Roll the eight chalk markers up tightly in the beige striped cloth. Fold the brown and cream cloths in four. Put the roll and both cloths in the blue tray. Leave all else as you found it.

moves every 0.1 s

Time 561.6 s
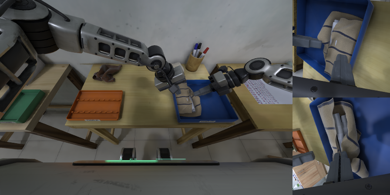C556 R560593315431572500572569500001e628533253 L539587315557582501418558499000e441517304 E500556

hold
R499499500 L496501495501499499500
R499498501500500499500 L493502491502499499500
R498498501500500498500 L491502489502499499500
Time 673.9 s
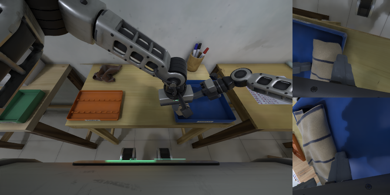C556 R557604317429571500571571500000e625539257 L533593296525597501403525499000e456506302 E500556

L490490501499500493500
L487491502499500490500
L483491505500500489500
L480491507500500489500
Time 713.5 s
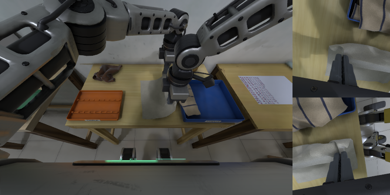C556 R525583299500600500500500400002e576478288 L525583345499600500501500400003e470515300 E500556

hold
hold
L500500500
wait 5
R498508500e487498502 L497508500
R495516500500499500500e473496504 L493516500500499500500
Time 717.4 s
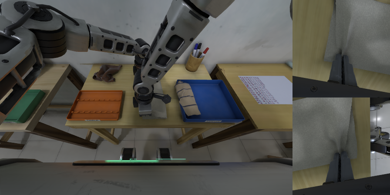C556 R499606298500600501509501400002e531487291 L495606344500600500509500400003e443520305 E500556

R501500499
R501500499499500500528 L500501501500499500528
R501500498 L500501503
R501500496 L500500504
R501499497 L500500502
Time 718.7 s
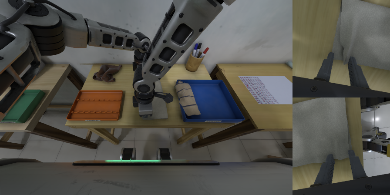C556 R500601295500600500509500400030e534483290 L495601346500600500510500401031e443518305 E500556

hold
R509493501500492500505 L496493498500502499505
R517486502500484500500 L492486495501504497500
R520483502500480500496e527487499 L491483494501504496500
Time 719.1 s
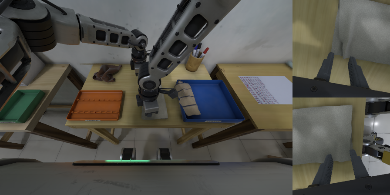C556 R504597295500600500524500403035e539481290 L493597345503600501507501400031e440516304 E500556

R519485502500480500500e526490499 L491484494500504496500
R518488503500481500500 L493488494499504496505
R516491503500481500500 L496491494500504496505
R515494504501481501500 L498495493500503497500
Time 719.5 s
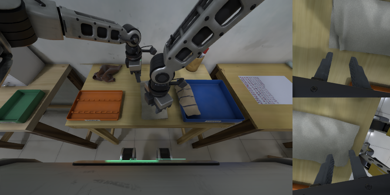C556 R512592297499600500551501414031e550477290 L490593342509600501501501400036e432512303 E500556

R513496504502481502500 L499498493500501498497
R513498504502481502500e527505503 L500499493
R513498504502481502500e536511506 L500499494500500498500
R513499504502481502500e541516507 L500499494
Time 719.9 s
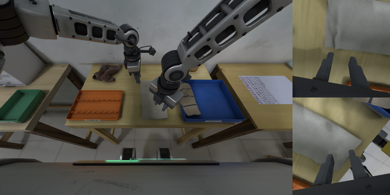C556 R517591299496600503573505432031e563479292 L490592339511599501501501400033e429511302 E500556

R512498505502481503500e542519505 L500499493499500498500
R512499506502481503500e542521503 L500500493499500498500
R512499506502481502500e540523501 L500500493500500498500
R511499506502481502500e538524499 L500500493500500498500
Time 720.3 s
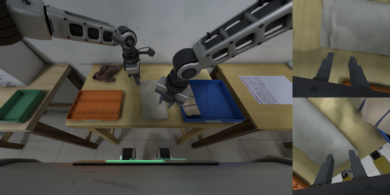C556 R522591301491599504589510456031e580488293 L490592336514599500501500400033e426511301 E500556

R510499506502480503500e536525496 L499499493
R510499507502480503500e533526494 L500499493500500498500
R509499507502481502500e529526494 L500500493
R509499507502481502500e525523493 L500499493500500498500
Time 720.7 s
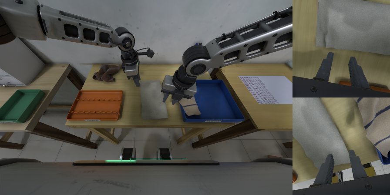C556 R526590304486599503598515484031e595499291 L490591333516599500501500400033e424510300 E500556

R508499508502481503500 L500499492
R507500508502481503500 L500500492500500498500
R506500508502481502500 L500500493500500498500
R505500508502480502500 L499500493500500498500e496496498
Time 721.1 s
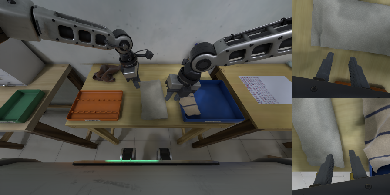C556 R529590308481598501598518512031e601504288 L490591330519598501501500400033e421510299 E500556

R504499508502482503500 L500500493
R502500505502489502500 L500500495499500499500
hold
R500500501500499500500
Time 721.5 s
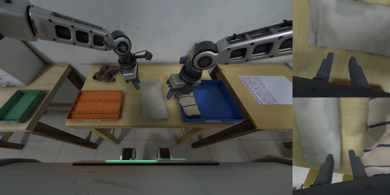C556 R530590309479598500594520526031e603505287 L490591328521598500501500400033e420509299 E500556

hold
hold
R498502502502493500500 L502501499
R496503505504485501500 L503502497
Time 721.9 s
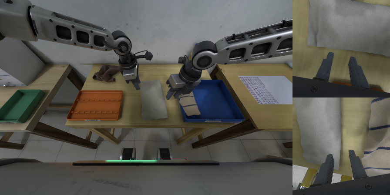C556 R530590310479598500592520533031e603506288 L491592328521598500501500400033e420509299 E500556

R496503506505481501500 L503503496
R496503506505481501500 L503503496
R496503506505481501500 L504503496
R496503507505481502500e496503503 L504503497
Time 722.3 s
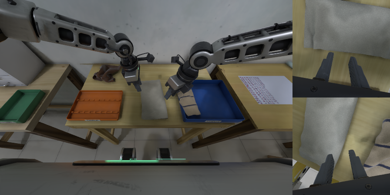C556 R528592312477597501581518556031e602508289 L492593327521598500501500400033e421509299 E500556

R496503507505481502500e498501502 L504502497
R496503506505481501500 L503502496
R496503506505482501500 L503502496
R496503506505482501500 L504503497
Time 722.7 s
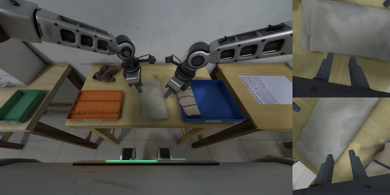C556 R526593315474597501559515580031e601509290 L494594325520598500501500400033e422509300 E500556

R496503506506481502500 L504503497
R496504506506481502500 L504503497
R496503507505482501500 L503502496
R495503506505481501500 L503502496
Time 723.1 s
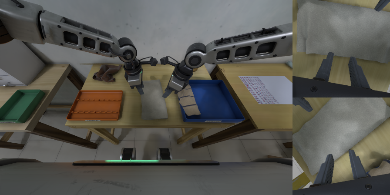C556 R525594318472596501537509592031e601512291 L495595324520598500501500400033e423510300 E500556

R496503506505481501500e497504503 L504502497
R496503506505481502500e496502503 L504503496
R496504506505482502500 L504503496
R496503506505483501500 L503503497
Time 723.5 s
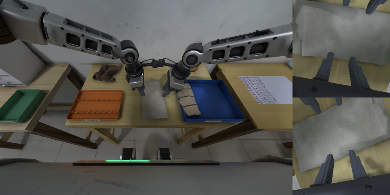C556 R523596321469595500506502600031e599513292 L497596322520598500501500400033e425510301 E500556

R498501504503489500500 L502501498
R499501501501496500500
hold
R500500500
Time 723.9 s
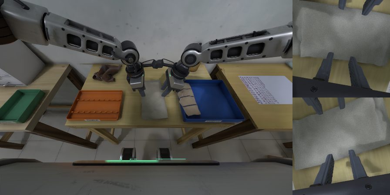C556 R522596321469595500500500600031e599514293 L497596321520598500501500400033e425510301 E500556

R500501500500500500504 L500501500501500500504
R500506500500499500500 L500506499501498500500
R500512501500497500500 L500512497500497500500
R500514501500496500500 L499514497499496500500
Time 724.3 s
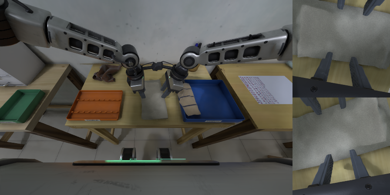C556 R522599322469595499497500600035e598516293 L497599321520598501504500400037e426511301 E500556

R500512501500496500500 L499513498500496500500
R500510500 L500510499
R500508500 L500508499500499500500
R501507500 L500507500
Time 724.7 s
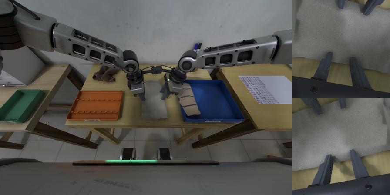C556 R522603322469595498494500600035e597519294 L497603320520598502507500400037e426513301 E500556

R501506500 L500506500
R500505500 L500505500
R500504500 L500504500
R500503500 L500503500
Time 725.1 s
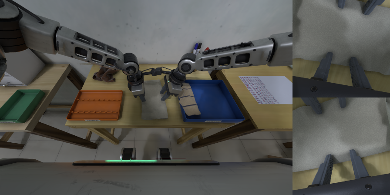C556 R522605322469595498494500600035e597520294 L497605320520598502507500400037e427514302 E500556

R500503500 L500503500
hold
L500503500
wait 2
R500503500500500500497 L500503500500500500497
hold
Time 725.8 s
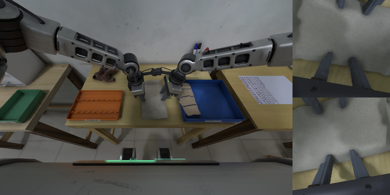C556 R522606322469595498494500600033e597520295 L497606321521598502507500400034e427515302 E500556

R500502500500500500497 L499503500500500500497
hold
R500503500500500500497 L499503500500500500497
hold
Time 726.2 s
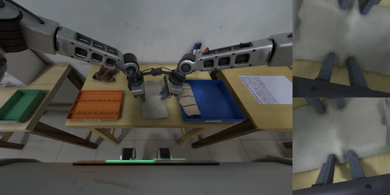C556 R522606322469595498494500600027e597520295 L497606321521598502507500400029e427515302 E500556

R500503500500500500497 L499504500499500500497
hold
R500503500499500500497 L499503500500500501497
hold
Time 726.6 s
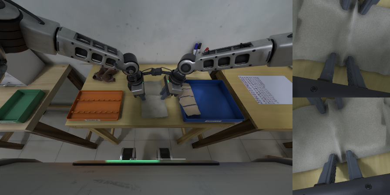C556 R522606322469595498494500600022e597521295 L497606321521598502507500400023e427515302 E500556

R501503500500500500497 L500504499500500500497
hold
R501503499500500500497 L499503499499500500497
hold
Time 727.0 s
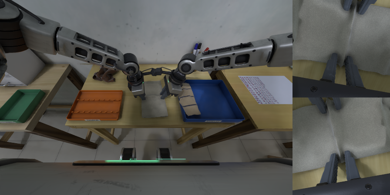C556 R522606322469595498494500600016e597521294 L497606321521598502507500400018e427515302 E500556

R500503500500500499497 L499504500500500501497
hold
R501503500499500500497 L499503499500500500497
hold
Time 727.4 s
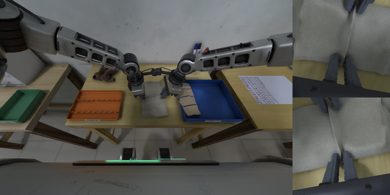C556 R522606322469595498494500600011e597521295 L497606321521598502507501400013e427515302 E500556

R501503500500500500497 L499504500499500500497
hold
R500503500500500499497 L499503500500500501497
hold
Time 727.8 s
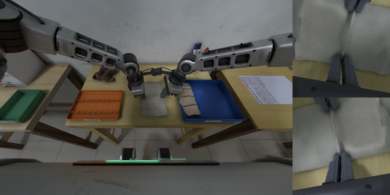C556 R522606322469595498494500600004e597521295 L497606321521598502507500400006e427515302 E500556

hold
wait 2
R500503499499500500508
hold
hold
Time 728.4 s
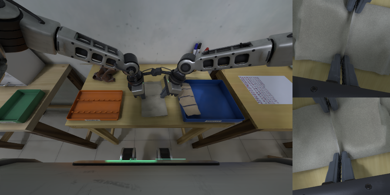C556 R522606322469595498494500600004e597521295 L497606321520598502507501400006e427515302 E500556

R501503499500500500500
hold
hold
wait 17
R500503500499500500490
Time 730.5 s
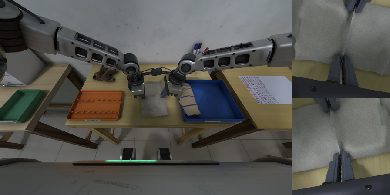C556 R522606322469595499494499600004e597521294 L497606321520598502507501400006e427515302 E500556

hold
hold
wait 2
R500500499 L500501500
R500497499 L500498500
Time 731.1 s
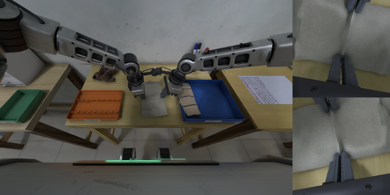C556 R522605322469595498494500600003e597521295 L497606321520598502507501400006e427515302 E500556

R500494500e499492500 L500494500
R500491500e500491499 L500491500e498493499
R500489500 L499489500e499492499
R500488500 L500488500e497490498
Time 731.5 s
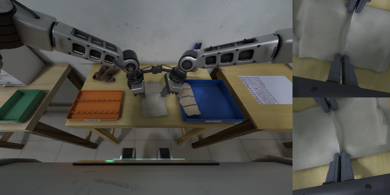C556 R522602322469595498494500600003e597518294 L497602320520598502507501400006e426512301 E500556

R500487500 L500488500e497492498
R501486500 L500486500e497492498
R501485500500500499500 L500484500499501499500e495491497
R501483500 L501483500e495492497
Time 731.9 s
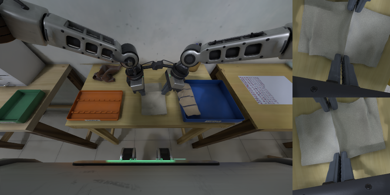C556 R522596322469595498494500600003e598515293 L497596320521598501507500400006e425509300 E500556

R501480500500501499500 L501480500500501499500
R501478500500501499500 L501478500
R502476499500501499500 L502476500500501499500
R503475499500501498500 L503475500500501499500
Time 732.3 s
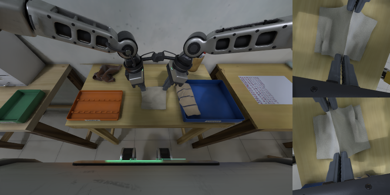C556 R523588321471596498495500600003e600510291 L498588320522598501506500400006e423505299 E500556

R503474499 L503474501500501499500
R503474500500501499500 L503475501500501499500
R505474501500501498500 L505475502500501498500
R507475501500501498500e503485493 L507474502500501498500
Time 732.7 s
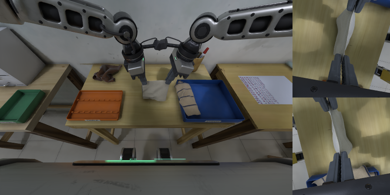C556 R524577321472596499497500600003e601505289 L499577321524597501504500400006e421501297 E500556

R509474502500501498500 L509474503500501498500
R512474503500502498500 L512473504500502497500
R514473504500502497500 L514473505500502497500
R514474504 L514474505500502498500e510489499
